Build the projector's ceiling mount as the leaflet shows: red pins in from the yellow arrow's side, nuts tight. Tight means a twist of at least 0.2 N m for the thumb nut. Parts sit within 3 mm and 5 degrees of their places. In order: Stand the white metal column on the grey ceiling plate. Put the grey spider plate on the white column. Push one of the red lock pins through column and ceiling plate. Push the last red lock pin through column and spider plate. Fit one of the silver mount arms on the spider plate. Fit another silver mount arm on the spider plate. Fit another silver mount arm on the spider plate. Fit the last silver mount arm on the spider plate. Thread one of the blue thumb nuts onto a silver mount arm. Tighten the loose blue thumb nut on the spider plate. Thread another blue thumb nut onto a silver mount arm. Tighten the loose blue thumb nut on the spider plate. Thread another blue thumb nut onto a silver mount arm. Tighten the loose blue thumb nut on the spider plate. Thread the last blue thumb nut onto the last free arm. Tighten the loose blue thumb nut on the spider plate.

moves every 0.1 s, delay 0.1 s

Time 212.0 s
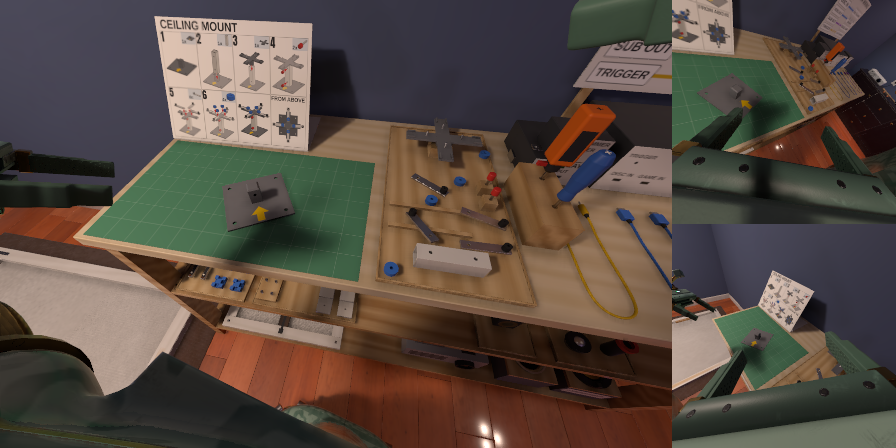C552 R541507300443537573567470568110e621538247 L434553307576549542560469426110e374573230 E521552

hold
R500496499e501495497 L500497499
R499489498e502485491 L500490499e500497504
R499481497501500500500e502475486 L499481498e499491506
R499475497e501470484 L499475498501500500500e497484506
R500472498e500469487 L500472499e496480508
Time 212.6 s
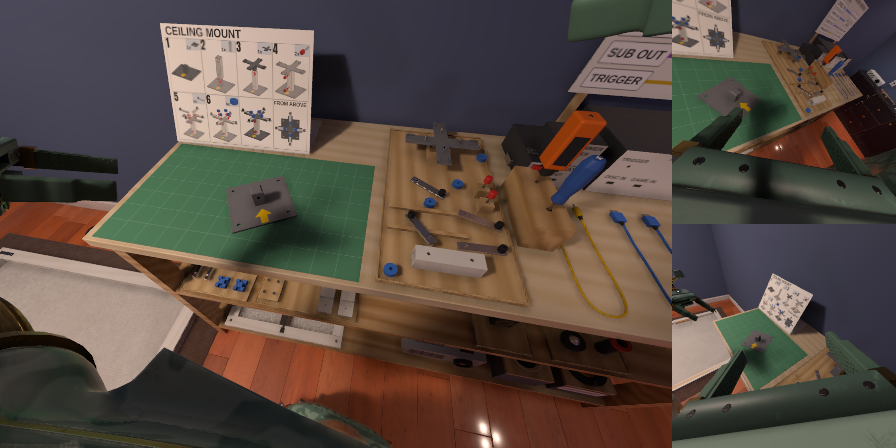C552 R542506302443537573567469567110e623535245 L435553309576548542560469426110e374576236 E521552

R501472500e499470489 L500473500e495479509
R501478501e499476491 L500478500e497482506
R500481501e499479491 L501481500e498483504
R500483501e499480491 L501483501499500500500e499484503
R501489501499500500500e500484490 L500489501e501487500
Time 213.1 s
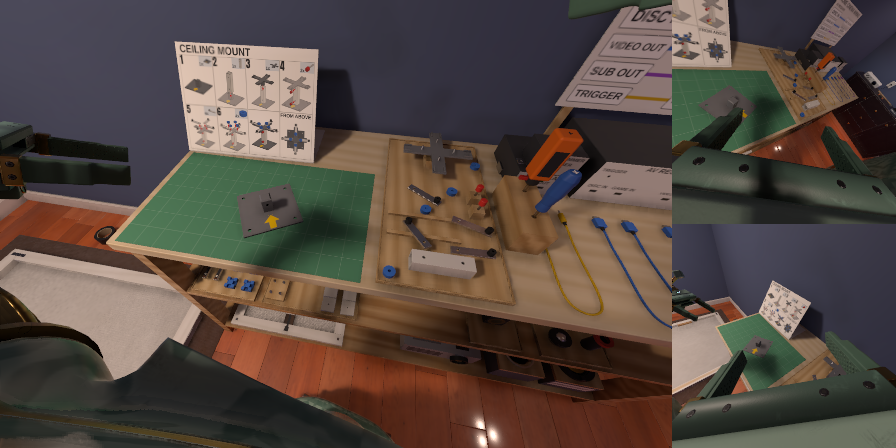C552 R544506308443537573567470568110e624535245 L437553315577549542560469426110e375579244 E521552

R501497501e501492494 Le502496500
hold
hold
hold
hold
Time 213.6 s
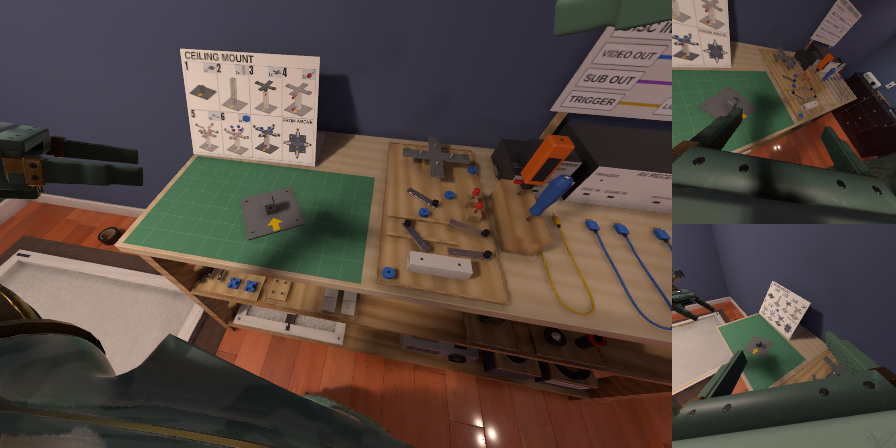C552 R545508308443538573567470568110e625534244 L437554315576549542560469427110e375579244 E521552

B500500502
B500501508
B500501518
B500502529
B500503539
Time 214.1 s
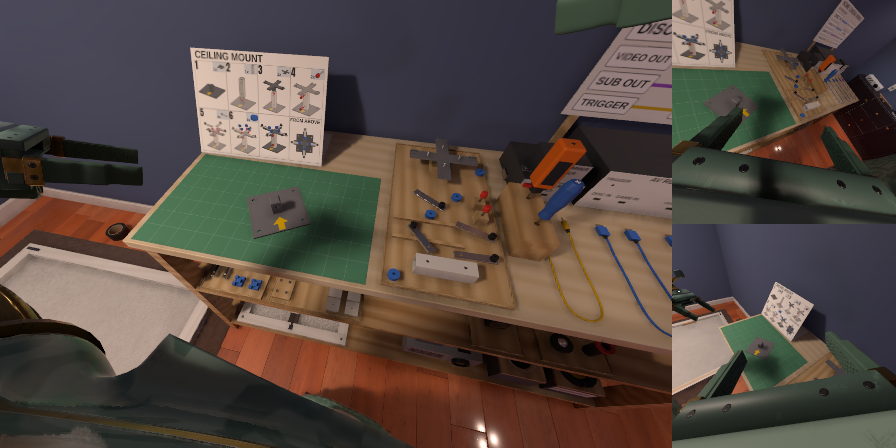C552 R545508308443537573567470568110e624534244 L437554315576549542560469426110e375579245 E521552

B500504549
B500504558
B500504565
B500505571
B499506576
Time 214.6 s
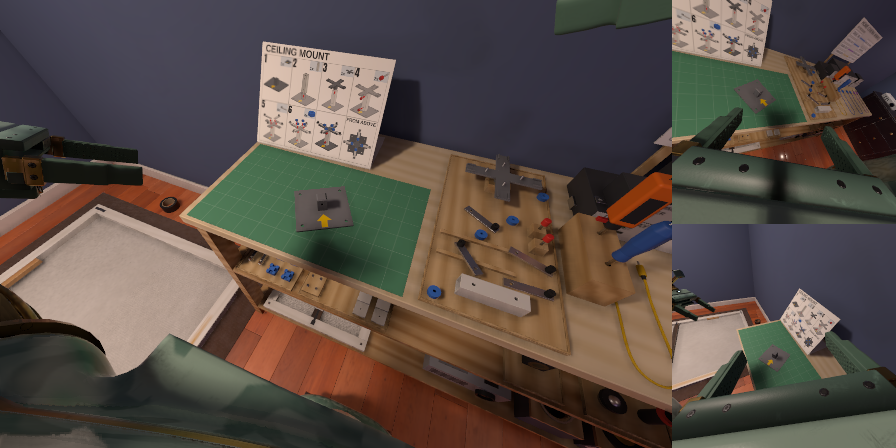C552 R545508308443537573567470568110e624534244 L437554315576549542560469426110e375579245 E521552

B499506580
B500506581
B500506582
B500506580
B500505577
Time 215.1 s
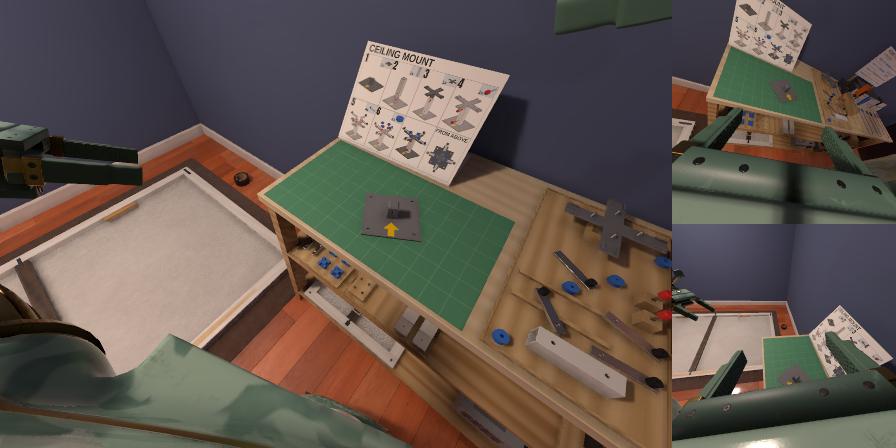C552 R545508308443538573567470568110e624534244 L437554315576549542560469427110e375579244 E521552

B499505572
B499505567
B500504560
B500504552
B500503542
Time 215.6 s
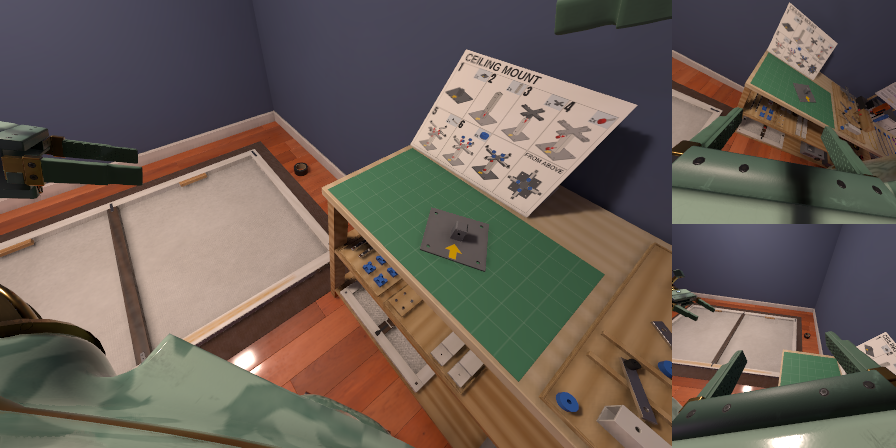C552 R545508308443538573567470568110e625534241 L437554315576549542560469427110e376579246 E521552

B500502531
B500501520
B500501510
hold
hold
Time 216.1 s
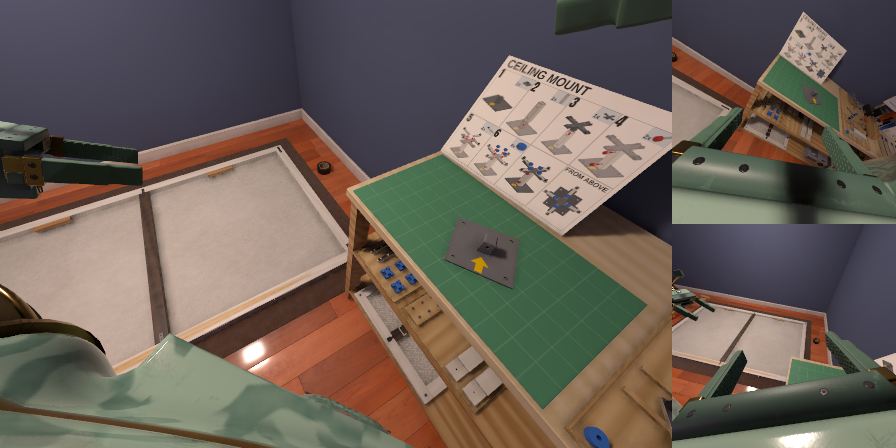C552 R545508308443538573567470568110e625534244 L437554315576549542560469426110e375579245 E521552

hold
hold
E488498
E462494
E428489
E395485
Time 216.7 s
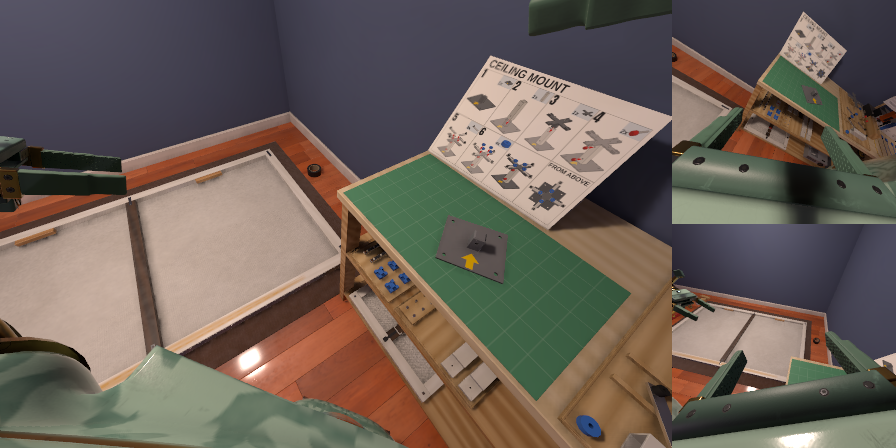C550 R530508315431538562554470579110e620535265 L423555303568549555572469438110e375579222 E511550

E371481
E358479
E358479
E373481
E400485
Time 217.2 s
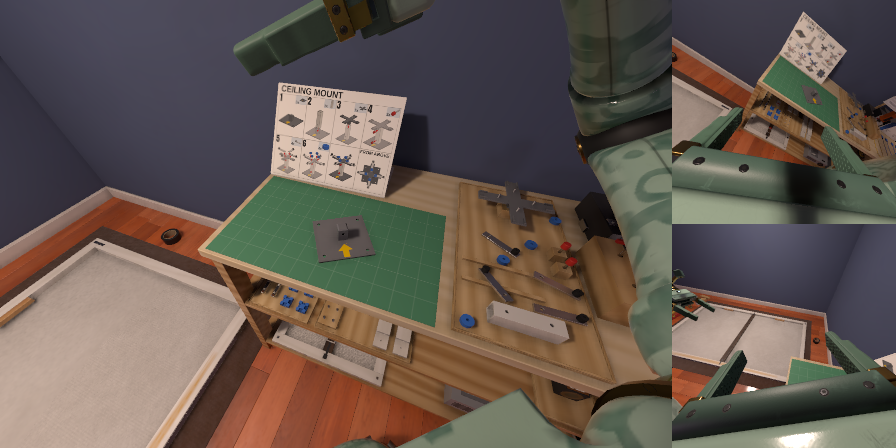C545 R472510315408538507495470595110e574537330 L395557240520549585595469495110e405581147 E473545

E436490
hold
hold
hold
hold
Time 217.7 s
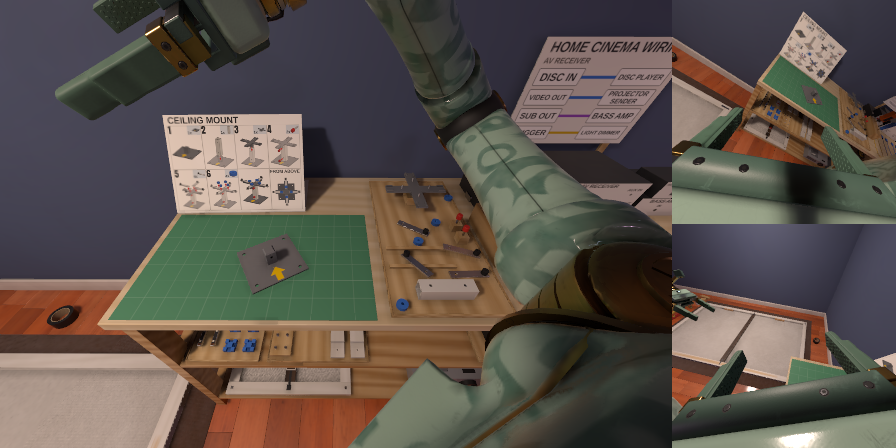C543 R454511306408538486474470592110e549537344 L395557216501549587594469516110e426582128 E460543

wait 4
R501500498499499500500
R502500496497498500500
R502500494494497501500e504503500
R503501492492495501500e507504500
R504500490491494501500e507505500
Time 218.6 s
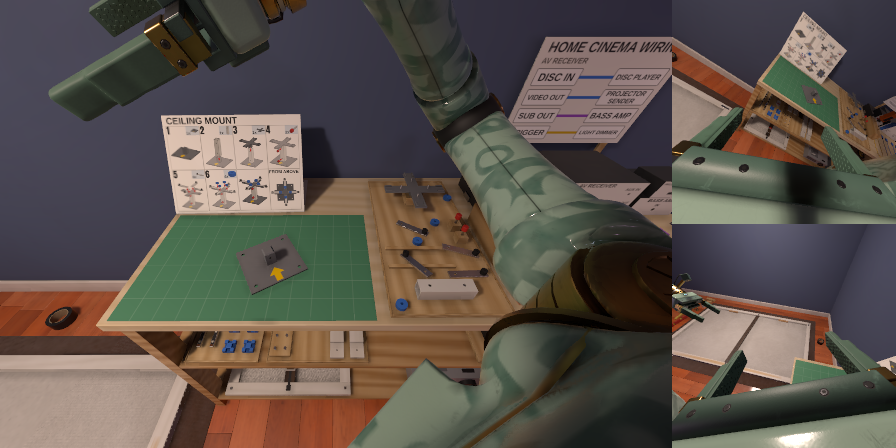C543 R455511304409536481471475593110e551539344 L395557216501549587594469516110e426582128 E460543

R505499488488493502500e508509500
R507497487485493502500e509508499
R509495487483492502500e510509499
R510492487481492503500e512511499
R510489488478492503500e513512499
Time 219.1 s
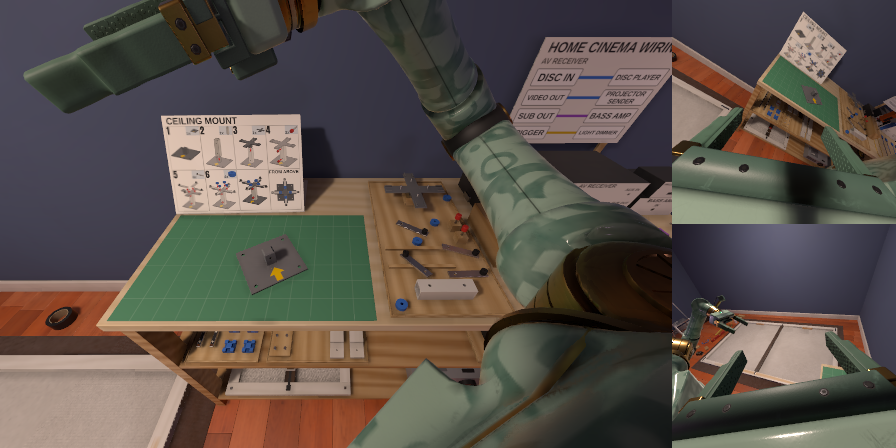C543 R458510298411525461460498591110e556543344 L395557216501549587594469516110e426582128 E460543

R511486490474492504500e515513498
R513482494471493504500e516513497
R514478499469494504500e516511496
R513475505467495504500e517511496
R512474514464496503500e518511495
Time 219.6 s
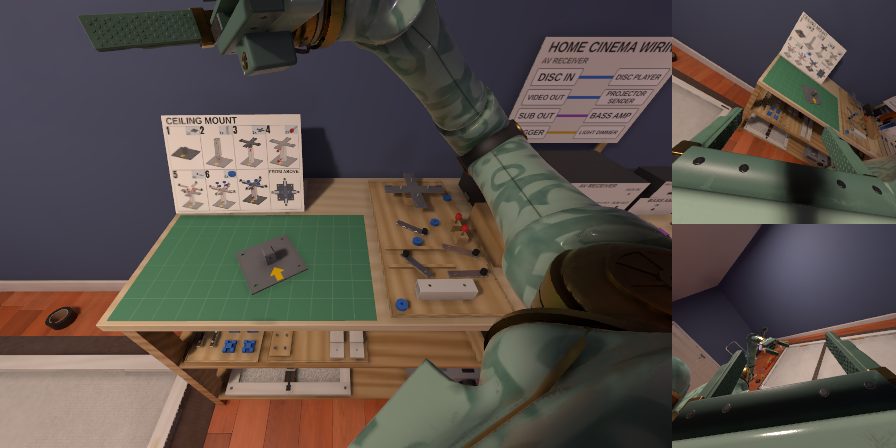C543 R464501295416494446448538576110e565549342 L395557216501549587594469516110e426582128 E460543

R511475524461498503500e519512494
R510476534458501502500e520511493
R508481543457503501500e521509492
R507488552456505500500e521508491
R505498561454508499500
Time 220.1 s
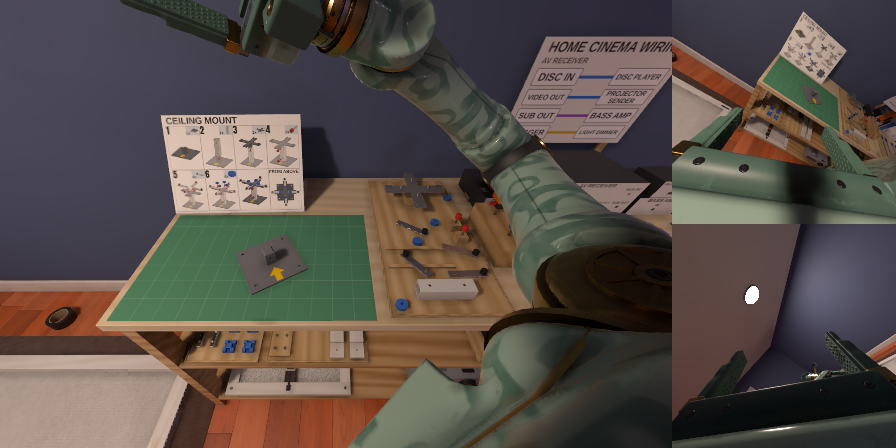C543 R470489312417456465446578531110e576554338 L395557216501549587594469516110e426582128 E460543

R504510567453510497500
R504524570453512494500e521503490
R506538570454514492500e521502489
R508553567454516489500e520499489
R513564561455518487500e520496489
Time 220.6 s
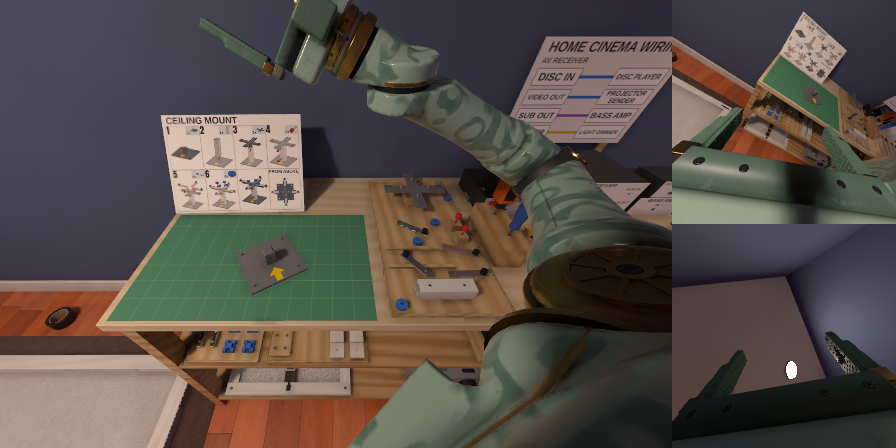C543 R473504351412462529454581464110e587555332 L395557216501549587594469516110e426582127 E460543

R518576552457519484500e519495489
R524584541458519481500e518493489
R531589528460518479500e516491489
R537590515463518477500e515491490
R544589503465518474500e513490491
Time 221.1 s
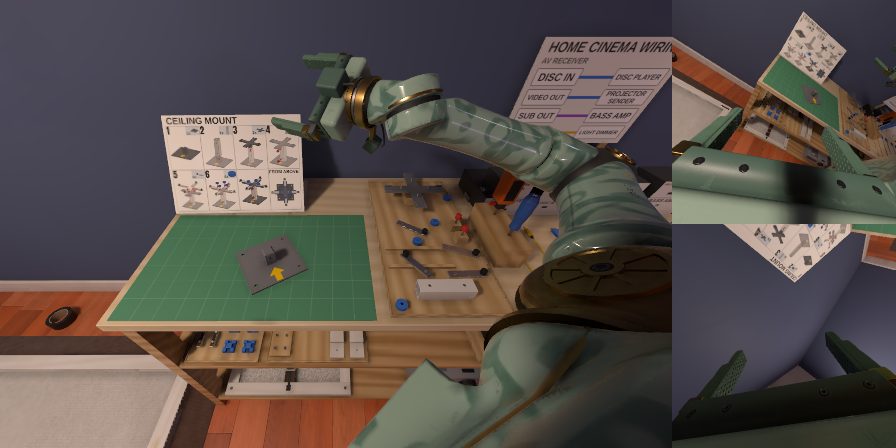C543 R485543369424520562457557429110e597551326 L395557216501549587594469516110e426582128 E460543

R551584491468516471500e512489491
R557577481470514469500e511488492
R562569474473512467500e509489493
R565558469476508465500e507491494
R567547465478505465500
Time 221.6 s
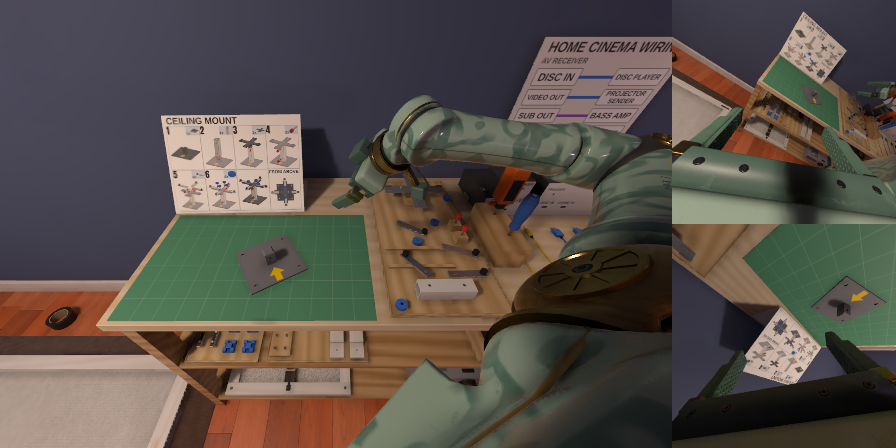C543 R514583361468581549461536415110e603544321 L395557216501549587594469516110e426582128 E460543

R566535464480502466500
R562524466482499468500
R556514470483497470500
R550507473484495473500e501492498
R544502477486494476500
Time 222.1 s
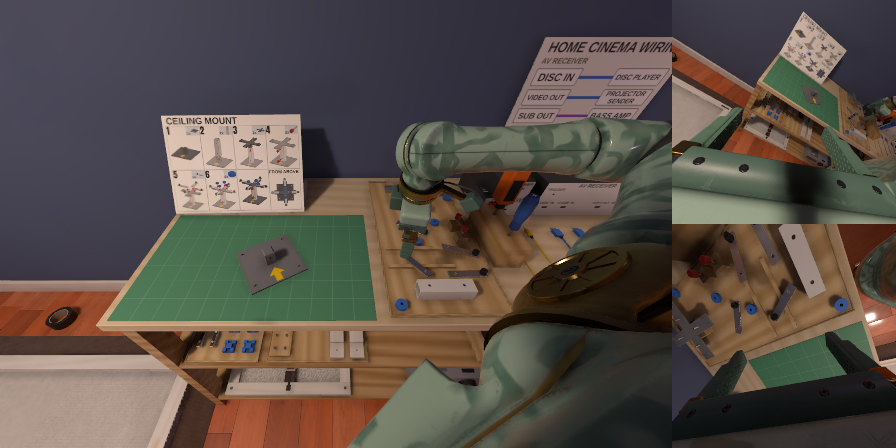C543 R547598342524596517481521404110e605537319 L395557216501549587594469516110e426582127 E460543

R539499480488494479500
R533496484489494482500
R528495487490494485500
R522495490491494488500e501495499
R517495492493495490500
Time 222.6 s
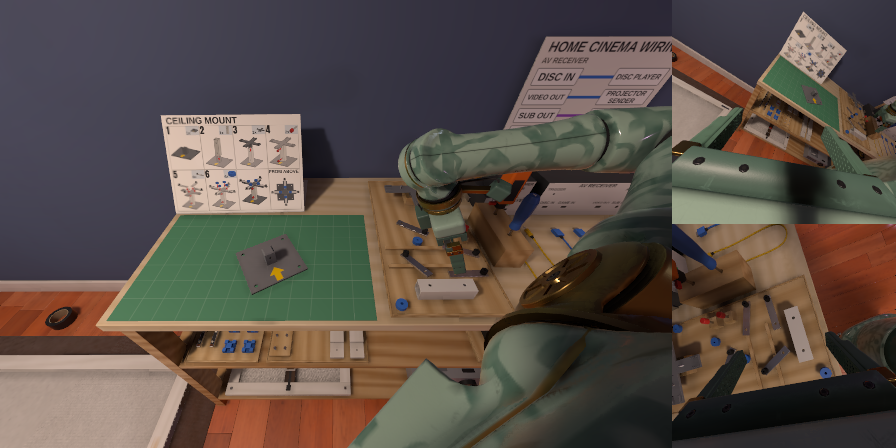C543 R562596335549587504495507400110e605532318 L395557216501549587594469516110e426582127 E460543

R513496494495497492500
R509497496496498495500
R505498498
R502499499499499499500
R501500500
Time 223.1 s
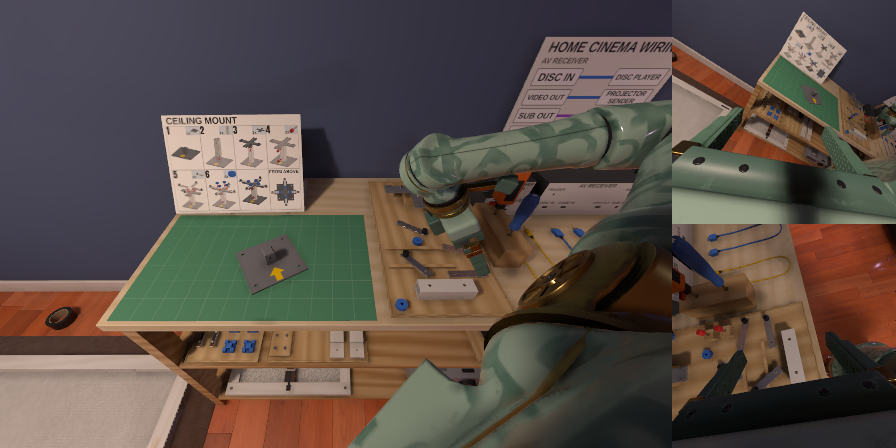C543 R567594332557582500500500400110e604531318 L395557216501549587594469516110e426582128 E460543

hold
hold
R500503500
R500509499501500500487
R501518499
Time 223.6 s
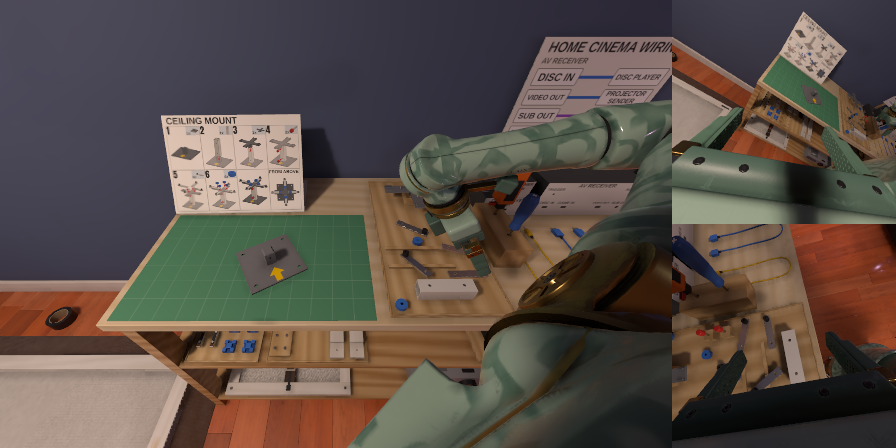C543 R567596332557582500501500400110e604532319 L395557216501549587594469516110e426582128 E460543

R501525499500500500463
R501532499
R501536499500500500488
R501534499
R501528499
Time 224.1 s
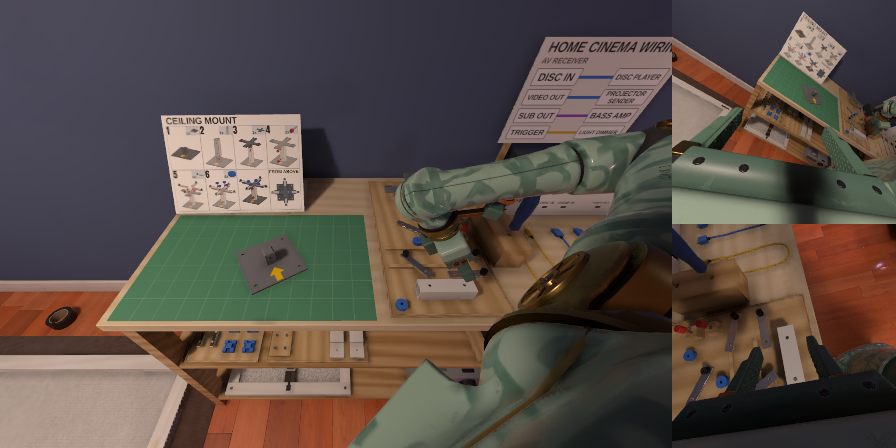C543 R568611332558582500500500400061e604544320 L395557216501549587594469516110e426582127 E460543

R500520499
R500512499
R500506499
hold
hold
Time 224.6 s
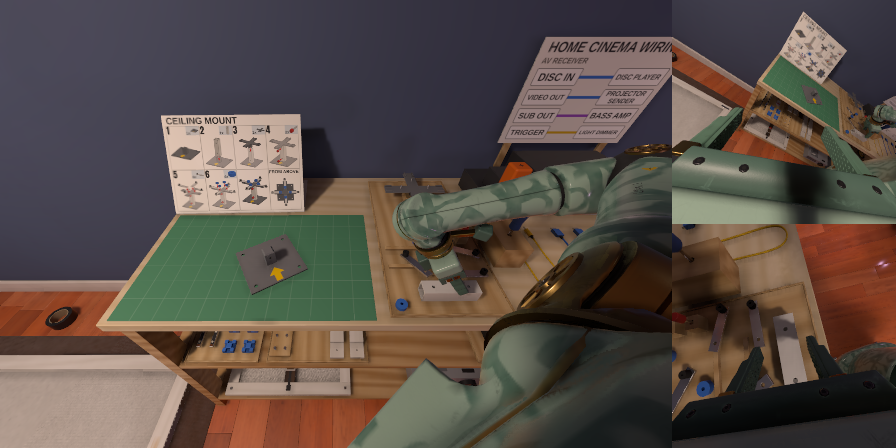C543 R569619332558582500500500400061e603549320 L395557216501549587594469516110e426582128 E460543

hold
hold
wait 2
R506500497500501500500
R512500494
R519500489500502500500
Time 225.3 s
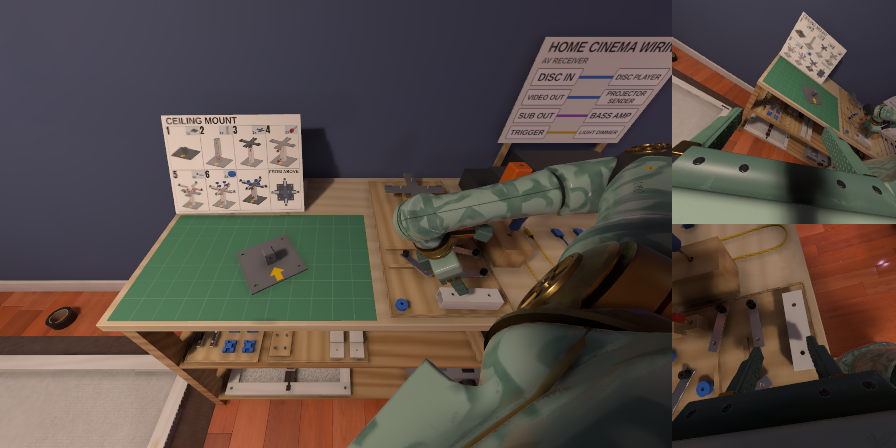C543 R571619330558582500500500400061e604544320 L395557216501549587594469516110e426582127 E460543

R524501486500503500500
R522500488500503501500
R515500491
R507500495500501500500
hold
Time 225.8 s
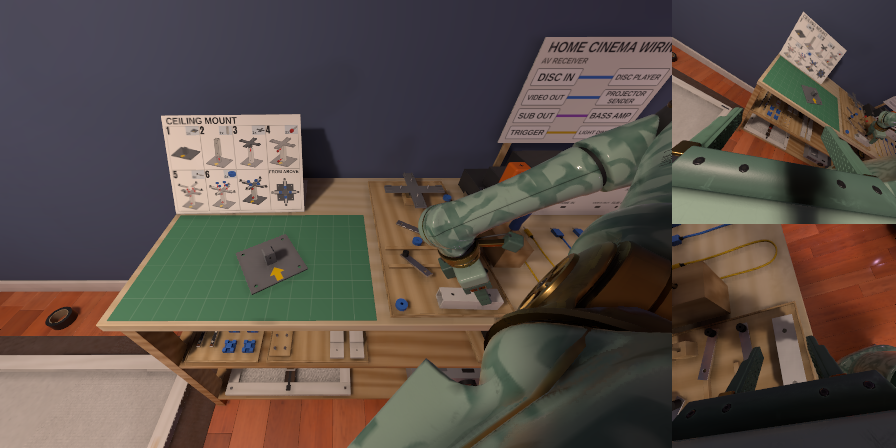C543 R580620325557582498496500400061e604530318 L395557216501549587594469516110e426582128 E460543

R501499500
hold
hold
hold
hold
R502505500
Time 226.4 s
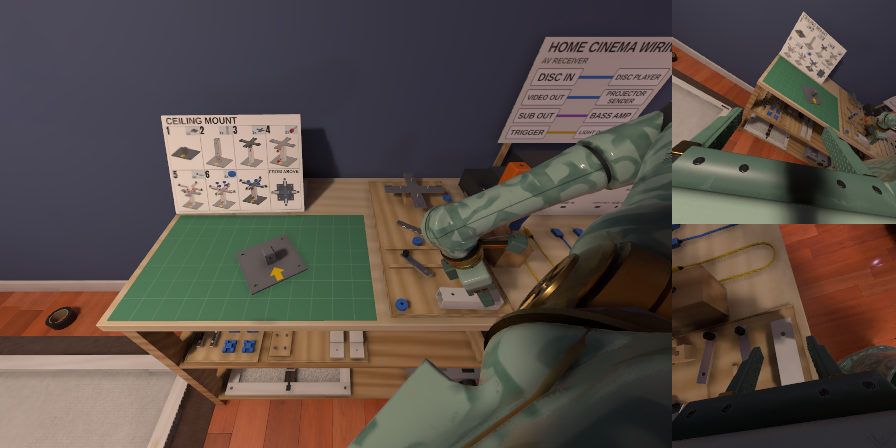C543 R580620325557582498496500400061e604529318 L395557216501549587594469516110e426582128 E460543

R505511499
R507516499500499500500
R507518499
R505516500
R504512500
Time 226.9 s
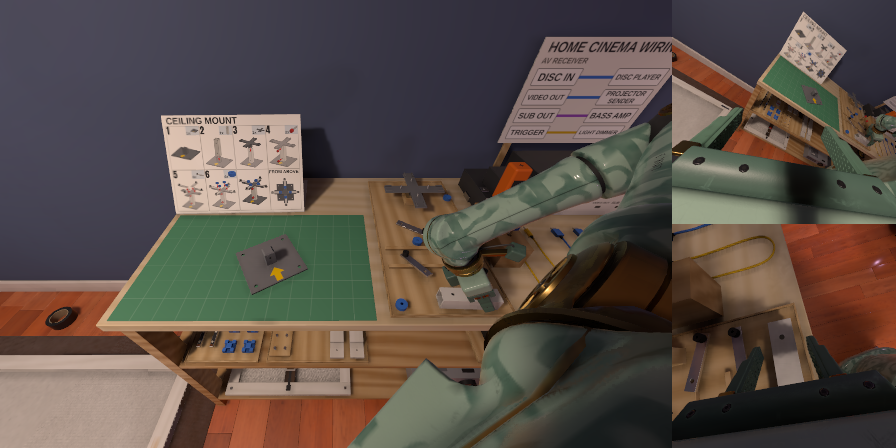C543 R583627325558582498497500400061e605534319 L395557216501549587594469516110e426582128 E460543

hold
R501502499
hold
R500500500500500500460
R500499500500500500460
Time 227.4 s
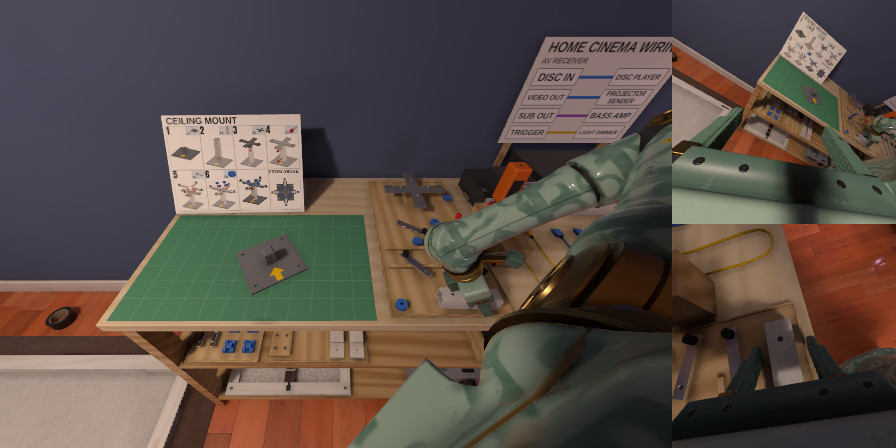C543 R584629325558582498497500400058e605535319 L395557216501549587594469516110e426582128 E460543

R500499500500500500460
R500499500500500500490
R500496500500500500490
R500491500500500500490
R500483500
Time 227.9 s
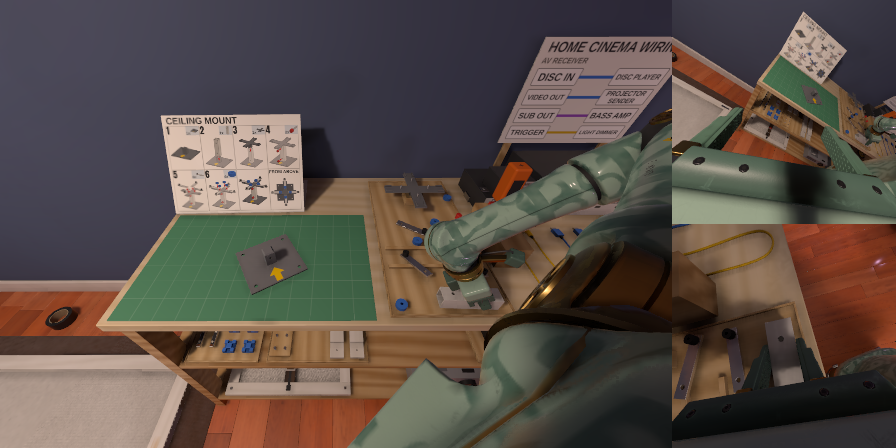C543 R584627325558582498497500400034e605533319 L395557216501549587594469516110e426582127 E460543

R500475500
R500473500
R500479500e501481493
R501488499
R501495499
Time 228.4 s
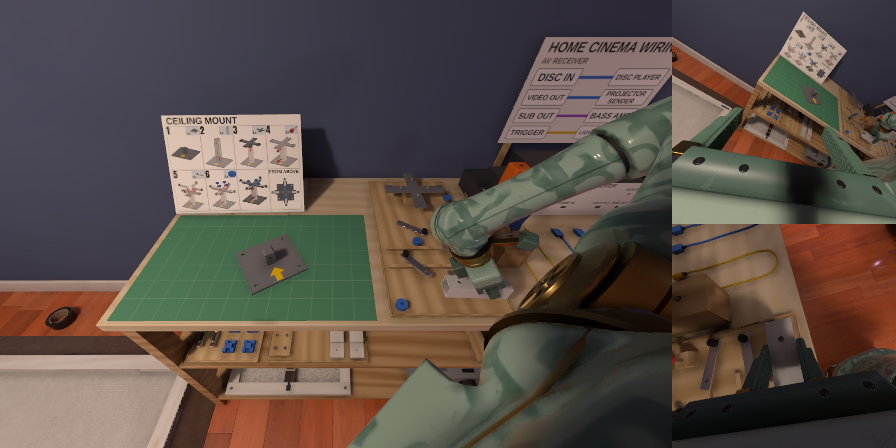C543 R584617325558582498497500400034e604523316 L395557216501549587594469516110e426582128 E460543

R500498500
hold
hold
R500500500
R499500500
R495499502501500500500
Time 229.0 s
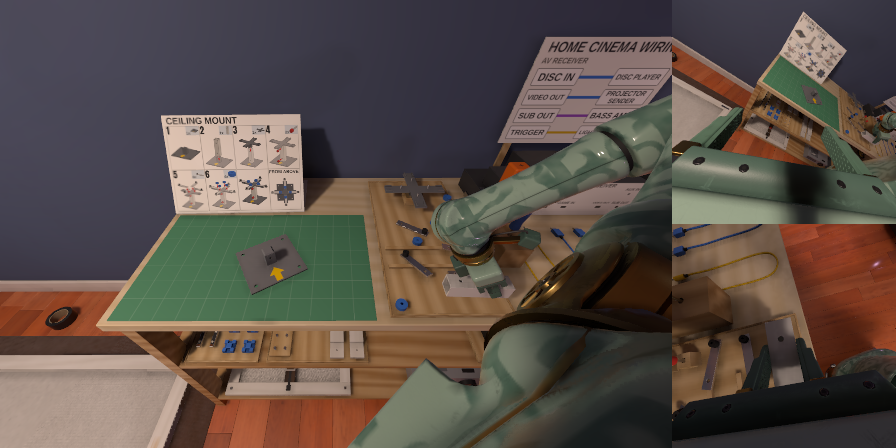C543 R583617325558582498497500400034e604523316 L395557216501549587594469516110e426582128 E460543

R490498504503501500500
R480498508506501500500
R471497511509501500500
R466497513512502501500
R466497513514503501500
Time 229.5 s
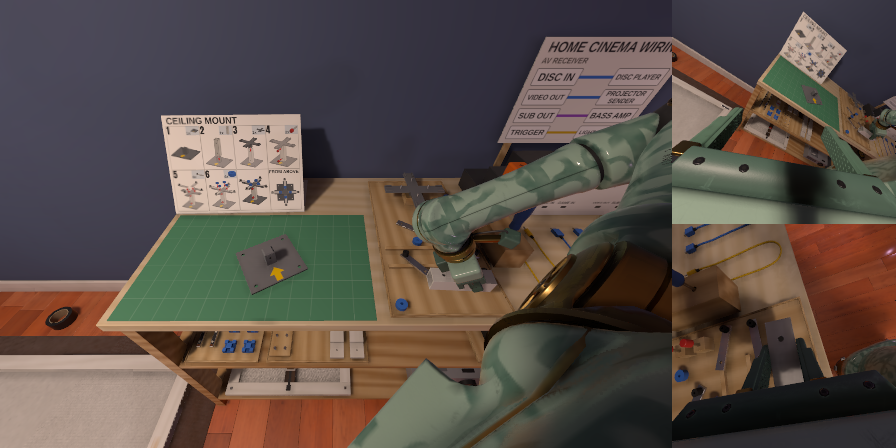C543 R572615330557582507494513401034e604536320 L395557216501549587594469516110e426582127 E460543

R466497513514503501500e496573502
R468497513514502502500e488559504
R469498512514501504500e481531511
R472498510513502504500e480509516
R474497509512502504500e478500518
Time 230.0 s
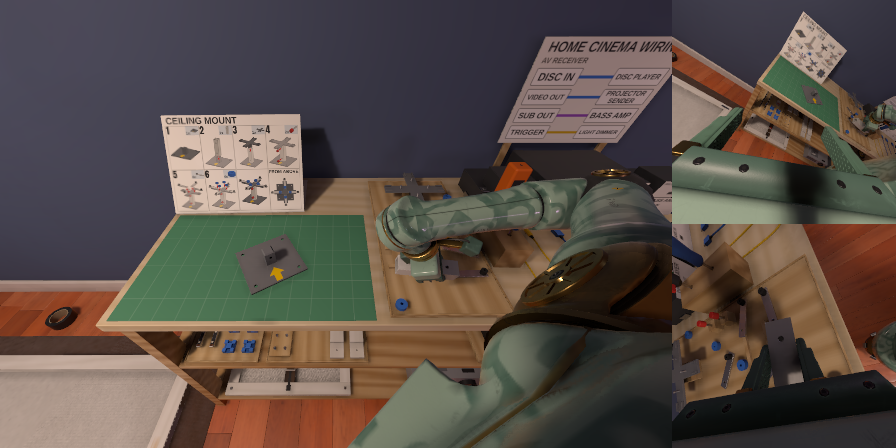C543 R554614336554580526487538409034e597559324 L395557216501549587594469516110e426582128 E460543

R474496509512502505500e477496518
R463495512517503509500e471500520
R447494517525505515500e460502524
R437493519527505522500e456502522
R434492518526504526500e459500519
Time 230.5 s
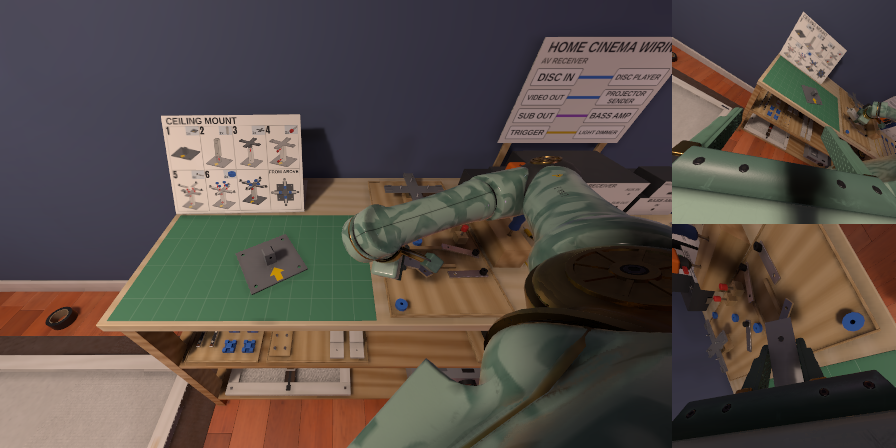C543 R529612345537576554467564431034e579559336 L395557216501549587594469516110e426582127 E460543

R435493516523504530500e465503513
R434493514519503533500e472511507
R433493512514501536500e479518501
R432492511510501537500
R431492510506500538500
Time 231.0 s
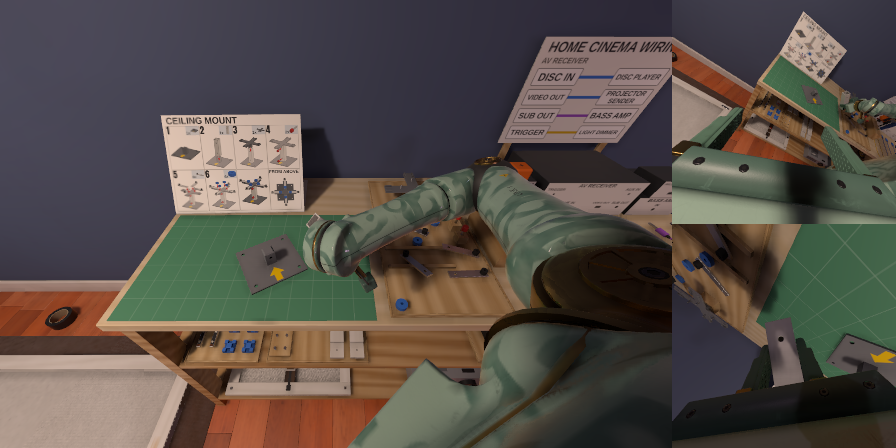C543 R498609352501569573431553451034e563565339 L395557216501549587594469516110e426582127 E460543

R430492509503499537500
R432492508499498534500
R435492508497497529500
R445496507496497523500
R458502505496498516500
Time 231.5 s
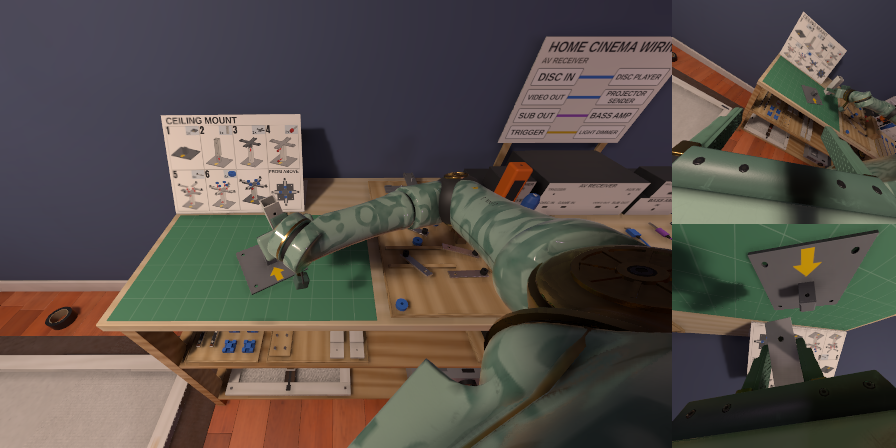C543 R464606357464560572414508450034e552571339 L395557216501549587594469516110e426582127 E460543

R475507502498498510500
R490510501
R499508500
R501504500
hold
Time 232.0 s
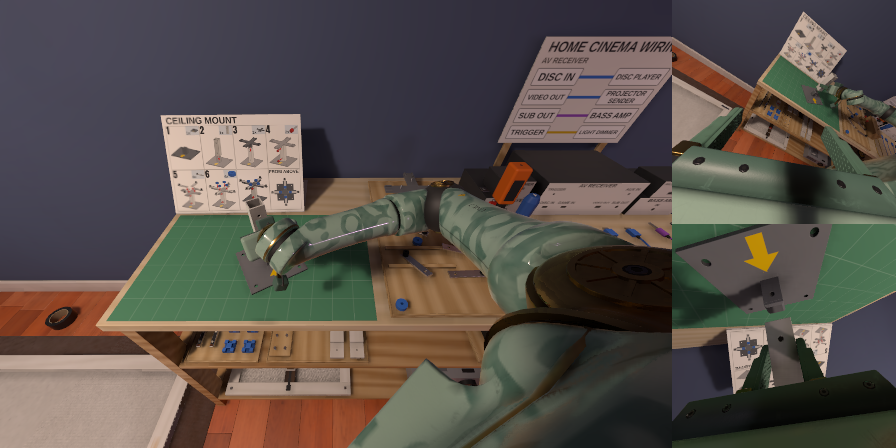C543 R457610357458557570414500449034e549574338 L395557216501549587594469516110e426582127 E460543

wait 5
R501500500
R501502500
R501503500
R501504500500501500500
R501505499
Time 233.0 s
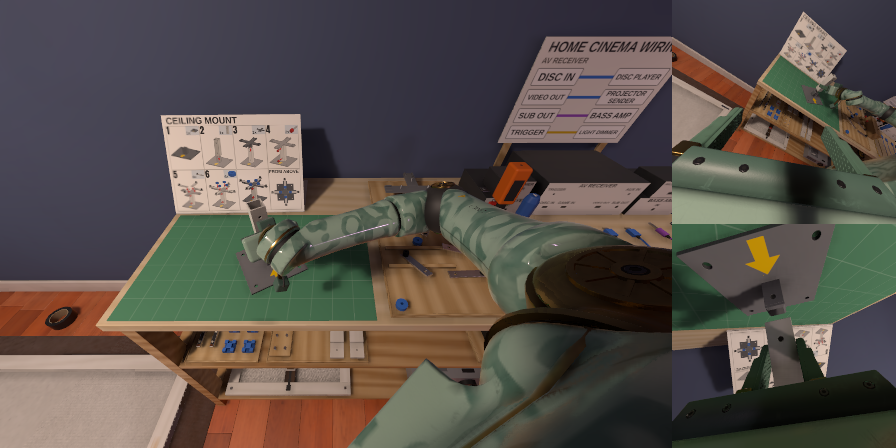C543 R457611357458558570414500449034e549574338 L395557216501549587594469516110e426582127 E460543

R501505499
R501505500
R501505500
R501505499e500499500
R500505499
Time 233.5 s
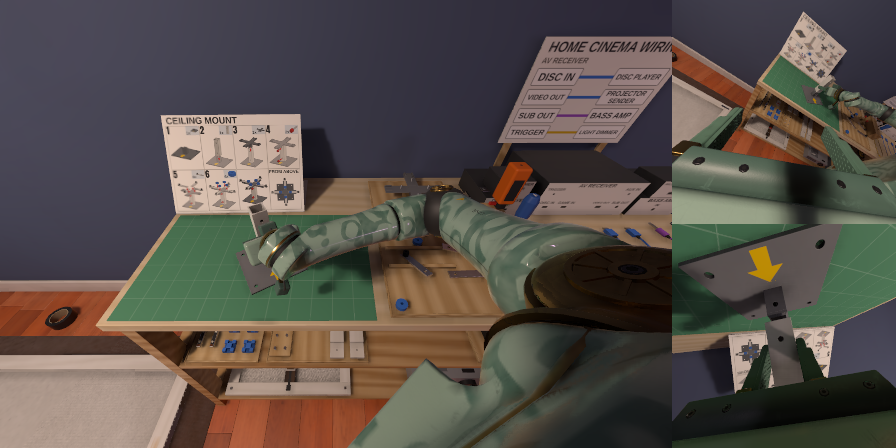C543 R457614357459558571414500450034e549575337 L395557216501549587594469516110e426582127 E460543

R500505500
R501506499
R501505500
R501505500
R501505500
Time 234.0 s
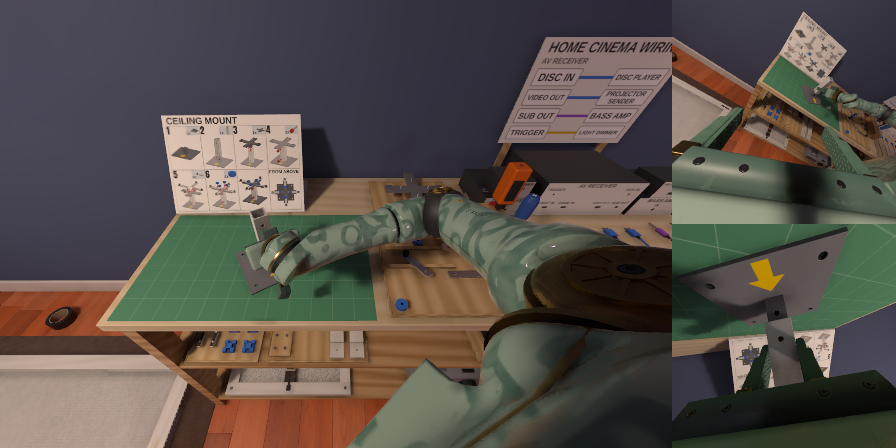C543 R457618357458558570414500449034e549576337 L395557216501549587594469516110e426582128 E460543

R501505500
R501505500
R501505500
R501506500
R501505500
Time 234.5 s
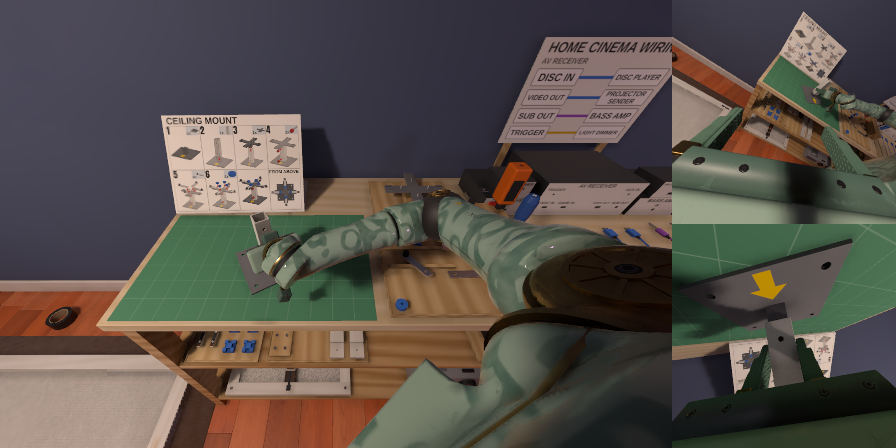C543 R457620357458558570414500449034e549578336 L395557216501549587594469516110e426582128 E460543

R501505500
R501505500
R501505500
R501505500
R501505500
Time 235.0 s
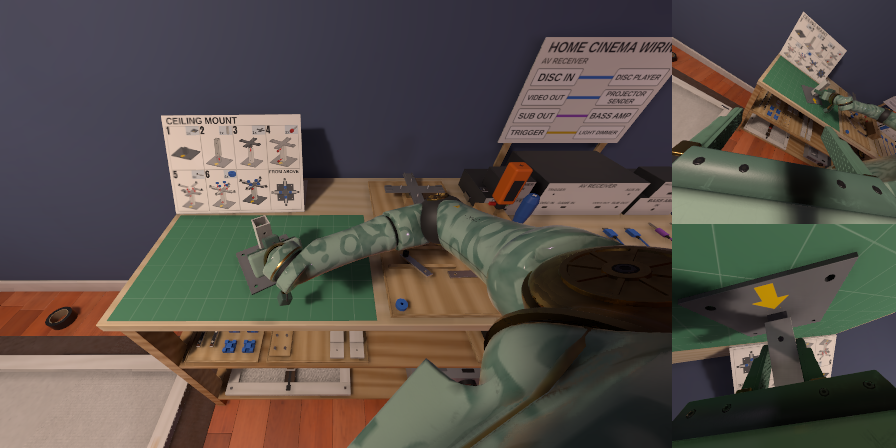C543 R457624357459558571414500449034e549579335 L395557216501549587594469516110e426582128 E460543

R501505500
R501503500
R501502500
R501502500
R501503500
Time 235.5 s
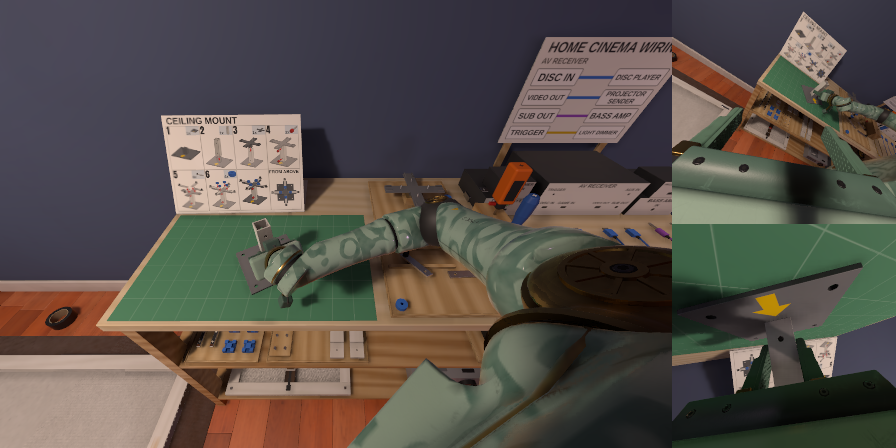C543 R457626357459557571414500449034e549580335 L395557216501549587594469516110e426582128 E460543

R501503500
R501504500e499498501
R500500500500500500500
hold
R500500500499500500500
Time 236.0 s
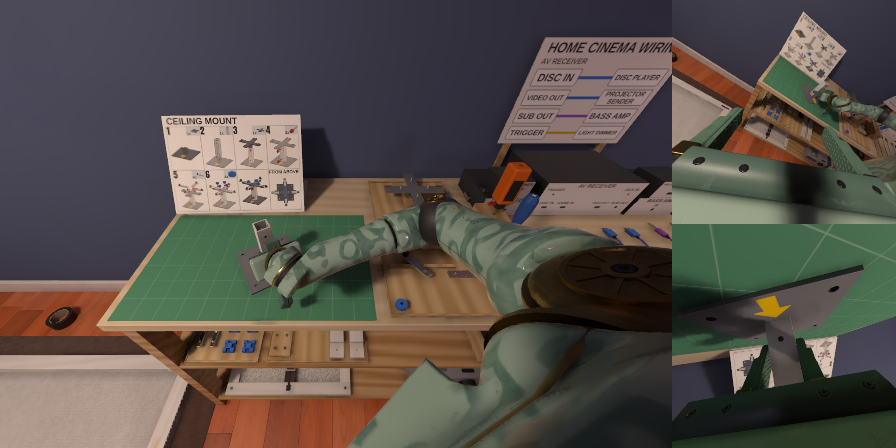C543 R457626357459557571414500449034e549579335 L395558216501549587594469516110e426582128 E460543

hold
hold
hold
R500500500500500500520
R500500500499500500500
hold
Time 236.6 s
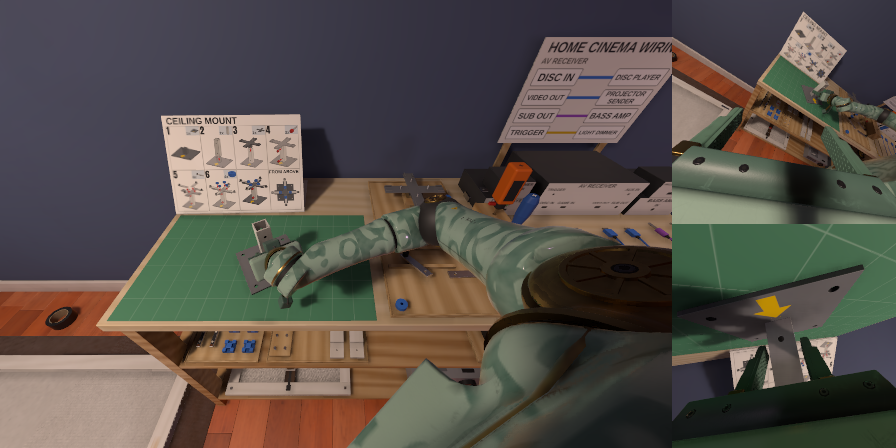C543 R457626357459558571414500450054e548579335 L395557216501549587594469516110e426582128 E460543

hold
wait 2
R503498496
R507496491
R514493484500499499500
R523490482499498496503
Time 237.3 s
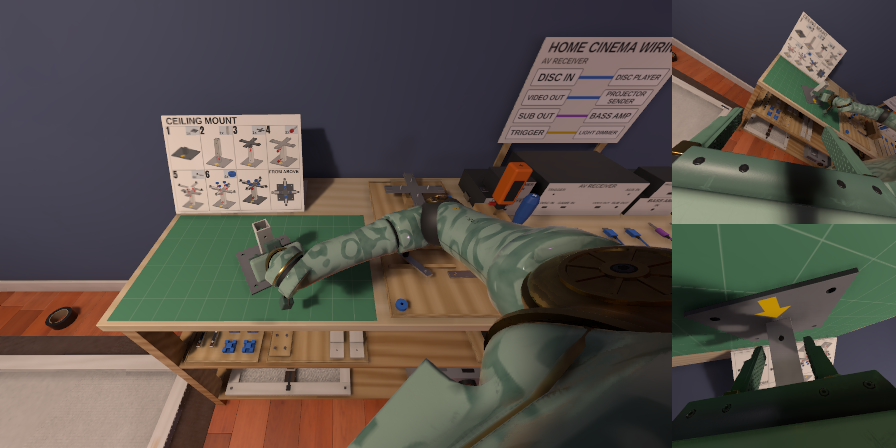C543 R459625355459558570414500449054e551580335 L395557216501549587594469516110e426582128 E460543

R538489491497492487500
R550490504495486478500
R557491515496480471500
R560492522498475469500
R560492525500471469500
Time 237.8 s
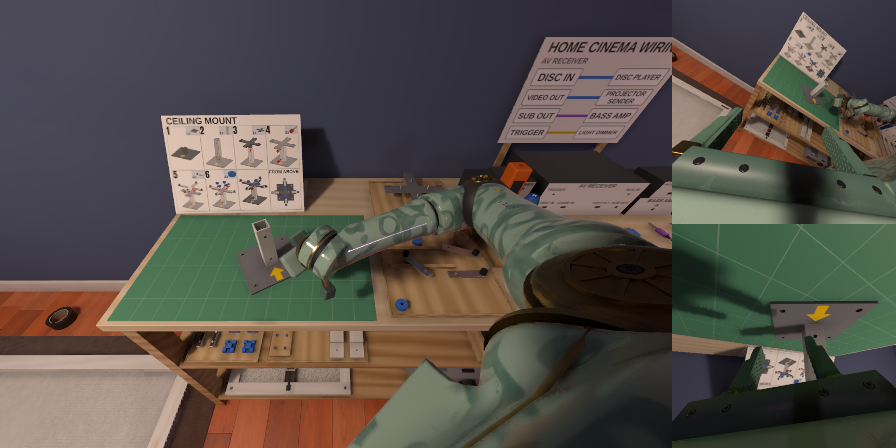C543 R482620355466574558432524430057e573564337 L395557216501549587594469516110e426582127 E460543

R559492525503469469500
R557491526505467470500
R555491527507466471500
R554491528508466472500
R552491529508466472500
